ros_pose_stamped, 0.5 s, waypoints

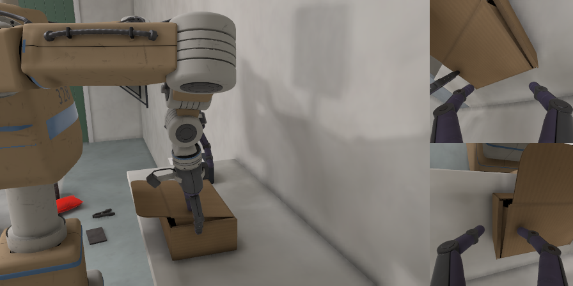R 347 -123 105, 12 24 -96, 2 97 24, 58, tips 0 -39 146, 0 36 146. L 423 73 157, 9 -47 -88, 58 74 -34, 100, tips 0 59 146, 0 -58 146. Base. Camera 165 -878 509, 28 91 -29, 95 -30 -1
right_pose: {position: {x: 0.3467, y: -0.1231, z: 0.1049}, orientation: {x: 0.015, y: 0.990, z: 0.123, w: 0.061}}
right_gripper: {position: 0.0584}
right_thumb: {thumb_x: 0.0000, thumb_y: -0.0386, thumb_z: 0.1460}
right_index: {index_x: 0.0000, index_y: 0.0365, index_z: 0.1462}
left_pose: {position: {x: 0.4231, y: 0.0732, z: 0.1569}, orientation: {x: 0.288, y: 0.926, z: -0.217, w: 0.114}}
left_gripper: {position: 0.0999}
left_thumb: {thumb_x: 0.0000, thumb_y: 0.0586, thumb_z: 0.1464}
left_index: {index_x: 0.0000, index_y: -0.0578, index_z: 0.1463}
base: {forward: 0.0000, left: 0.0000, turn_left: 0.000}

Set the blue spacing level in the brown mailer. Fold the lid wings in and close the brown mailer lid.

right_pose: {position: {x: 0.3467, y: -0.1228, z: 0.1043}, orientation: {x: 0.016, y: 0.991, z: 0.122, w: 0.060}}
right_gripper: {position: 0.0604}
right_thumb: {thumb_x: 0.0000, thumb_y: -0.0376, thumb_z: 0.1467}
right_index: {index_x: 0.0000, index_y: 0.0386, index_z: 0.1464}
left_pose: {position: {x: 0.4200, y: 0.0330, z: 0.1018}, orientation: {x: 0.455, y: 0.833, z: -0.249, w: 0.193}}
left_gripper: {position: 0.1006}
left_thumb: {thumb_x: 0.0000, thumb_y: 0.0589, thumb_z: 0.1463}
left_index: {index_x: 0.0000, index_y: -0.0586, index_z: 0.1466}
base: {forward: -0.0002, left: 0.0001, turn_left: -0.001}
